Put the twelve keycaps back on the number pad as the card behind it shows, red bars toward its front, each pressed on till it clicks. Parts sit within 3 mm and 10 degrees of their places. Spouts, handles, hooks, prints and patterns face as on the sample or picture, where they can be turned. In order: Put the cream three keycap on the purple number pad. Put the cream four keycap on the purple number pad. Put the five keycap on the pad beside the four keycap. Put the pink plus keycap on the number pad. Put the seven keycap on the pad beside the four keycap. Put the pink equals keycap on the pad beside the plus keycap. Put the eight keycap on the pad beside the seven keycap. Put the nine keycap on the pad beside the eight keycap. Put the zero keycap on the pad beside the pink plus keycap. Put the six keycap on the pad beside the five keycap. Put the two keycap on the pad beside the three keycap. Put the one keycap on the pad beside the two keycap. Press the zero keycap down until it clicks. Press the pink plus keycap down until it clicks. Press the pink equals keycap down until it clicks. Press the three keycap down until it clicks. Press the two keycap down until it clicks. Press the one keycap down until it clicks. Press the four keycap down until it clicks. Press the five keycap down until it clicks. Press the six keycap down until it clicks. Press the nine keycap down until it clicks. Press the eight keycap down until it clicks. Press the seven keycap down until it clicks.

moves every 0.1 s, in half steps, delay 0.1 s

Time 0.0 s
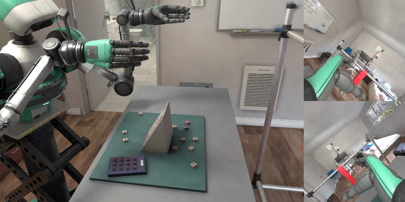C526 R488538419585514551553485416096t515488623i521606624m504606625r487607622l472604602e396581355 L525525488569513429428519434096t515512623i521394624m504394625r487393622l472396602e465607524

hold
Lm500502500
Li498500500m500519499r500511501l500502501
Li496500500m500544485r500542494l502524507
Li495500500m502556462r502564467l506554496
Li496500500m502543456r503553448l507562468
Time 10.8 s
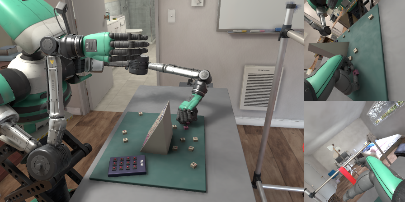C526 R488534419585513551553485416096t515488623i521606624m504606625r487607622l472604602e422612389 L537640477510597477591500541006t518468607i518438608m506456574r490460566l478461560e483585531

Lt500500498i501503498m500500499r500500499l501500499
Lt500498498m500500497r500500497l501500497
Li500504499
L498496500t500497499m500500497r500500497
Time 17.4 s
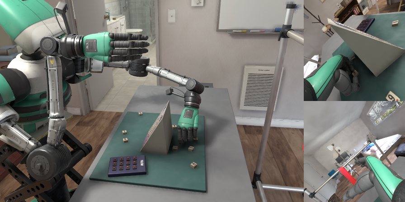C526 R488534419585513551553485416096t515488623i521606624m504606625r487607622l472604602e422612389 L528640446500600499539501592009t518470606i518436607m506457574r490460566l479461560e484586528

Lt500502500i500501500
Lt500499499i500502499m500500497r500500498l500499498
Lr500500497l501500497
L498494500t500496499i500503499m500500497
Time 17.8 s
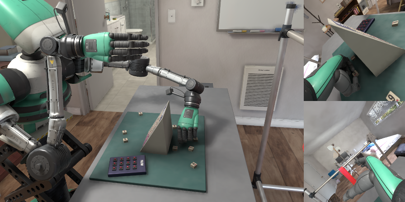C526 R488534419585513551553485416096t515488623i521606624m504606625r487607622l472604602e422612389 L528640446500600499539501592008t517471606i518439608m506457574r490459566l479461559e484586528

L498484500i500504499m500500497r500500497l501500497
L500470500m500500497r500500497
L500460498502496500500t501497499i501504499m500500497l500500498
L497458484502488500500i500503499m500500497r500500497l500499498
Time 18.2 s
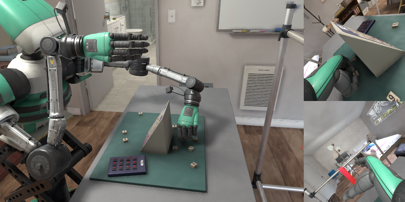C526 R488534419585513551553485416096t515488623i521606624m504606625r487607622l472604602e422612389 L528637446500600499539501592005t517469606i518440607m506456570r490460562l479461556e484585529

L496460468502480500500t500498499i500502499r499499498
L494470449502470500500
L493478435502466500500r500499500l500500501e506482478
L491486427502462498500m500500501e506480472
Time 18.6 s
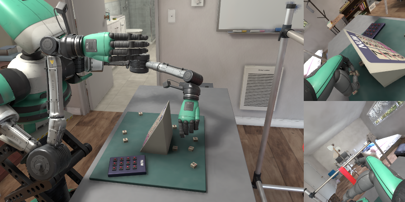C526 R488534420585513551553485416096t515488623i521606624m504606625r487607622l472604602e422612389 L527629440500600501526499597004t518468606i518440608m506456567r490459559l479460554e485582527

L491486425502460498500e506480466
L489488425502460498500
L489490423502462500500i501504498
L489490425502462500500t500498499i501505498l500500499
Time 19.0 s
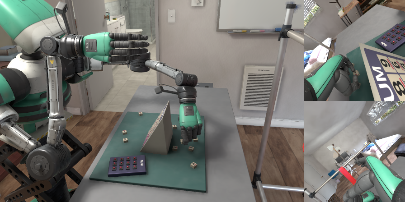C526 R488534419585513551553485416096t515488623i521606624m504606625r487607622l472604602e422612389 L525626425500600503498497600004t518468606i518440608m506457568r490459560l479460555e486578520

L487490431502460500500t500497499m500499499
L482492439502460500500m500499498r499499499
L478492444502460500500t500496498r499499498l500499499e497472456
L471492452502460500500t500498498i501504498
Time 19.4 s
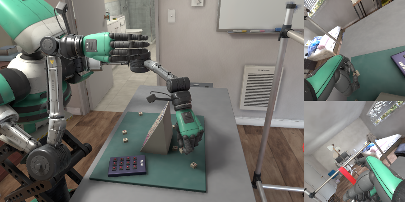C526 R488534419585513551553485416096t515488623i521606624m504606625r487607622l472604602e422612389 L522625410498600505470495595005t518468607i518440608m506456567r490458560l478460554e486574509

L467492460502460500500r500501500
L460494469502460502500m500501501r500501501l501501501
L458494475502460502500m500501502r500501502
L453496481504460502500t499498499
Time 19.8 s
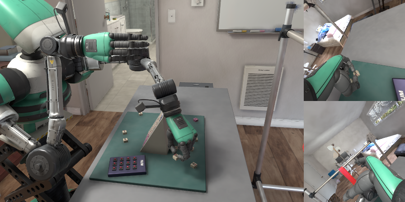C526 R488534419585513551553485416096t515488623i521606624m504606625r487607622l472604602e422612389 L515623401495600506444493583005t518468607i519440608m506456566r490459559l478459553e485569502

L449494486504460502500
L444494494502462502500i500504498
L440496502502462502500t500497498m500499499r500499499e493476481
L435498509502460502500i500505498l500499499
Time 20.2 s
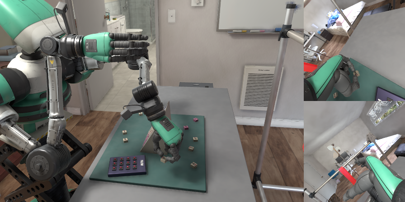C526 R488534419585513551553485416096t515488623i521606624m504606625r487607622l472604602e422612389 L505623398492600506423490564004t517468607i519440608m506456568r490459560l479460554e484566497

L431498513502460504500t500496498m500499498r500499498
L429500515502460504500m500500498l500499498
L429500517502460504500
L429502517502460504500r500500499e492490477
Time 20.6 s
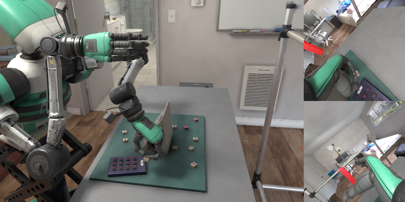C526 R488534419585513551553485417096t515488623i521606624m504606625r487607622l472604602e422612389 L490622401489599504409488539005t517468607i518440608m506455566r490458558l478459553e483562494

L429504517502462504500
L433508517502464504500
L439514514502468504500
L457524511502476502500
